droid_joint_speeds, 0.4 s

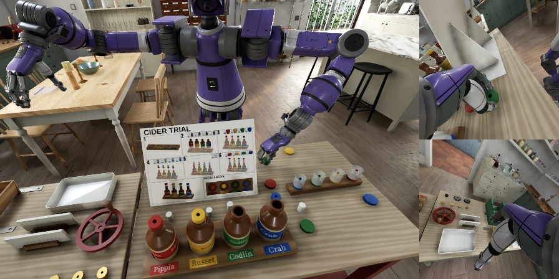R joints 105 73 -62 97 -104 81 -155, 516 -395 410, 0 0 -100, 100 -6 0, 96, tips 15 -12 123, 21 106 124, 4 106 125, -13 107 122. L joints 76 96 -114 123 94 -8 -49, 232 304 50, 0 0 -100, -60 80 0, 28, tips 15 -26 124, 23 -68 125, 6 -69 125, -10 -40 59. Torso joints 486. Base. Camera 871 262 643, -74 -26 -62, -30 95 -4

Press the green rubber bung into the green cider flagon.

[0.00, 0.00, 0.00, 0.00, 0.00, 0.00, 0.00, 0.00, 0.000, 0.000, 0.000, 0.000, 0.000, 0.000, 0.000, 0.000, 0.000, 0.000, 0.000, 0.000, 0.30, 0.08, 0.40, -0.16, 0.59, -0.65, -0.28, 0.86, 0.000, 0.000, 0.000, 0.000, 0.000, 0.000, 0.000, 0.003, -0.002, 0.000, -0.003, -0.005, 0.000, 0.000, 0.000, 0.000]
